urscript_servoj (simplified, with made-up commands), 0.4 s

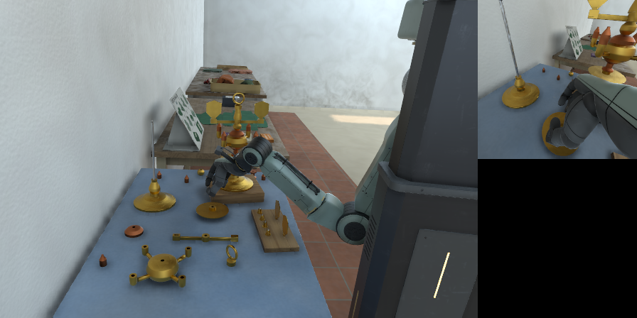R joints -79 10 116 -23 -82 67, 243 563 93, -11 49 -86, 96 28 4, 19, tips 22 30 129, 23 83 130, 8 52 90, -13 48 79. Torso joints 569. Base. Camera -787 351 602, 93 10 -35, 13 -99 5
servoj([-1.3859, 0.1722, 2.0213, -0.3940, -1.4378, 1.1701])
rq_move(213)
set_thumb([0.022, 0.030, 0.129])
set_index([0.023, 0.083, 0.130])
set_middle([0.008, 0.052, 0.090])
set_ring([-0.013, 0.048, 0.079])
set_torso([0.569])
set_base([0.000, 0.000, 0.0000])

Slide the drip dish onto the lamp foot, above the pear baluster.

servoj([-1.4625, 0.1217, 1.9579, -0.6094, -1.4879, 1.4834])
rq_move(212)
set_index([0.022, 0.083, 0.130])
set_middle([0.008, 0.052, 0.089])
set_ring([-0.013, 0.048, 0.080])
set_base([0.000, 0.000, 0.0003])
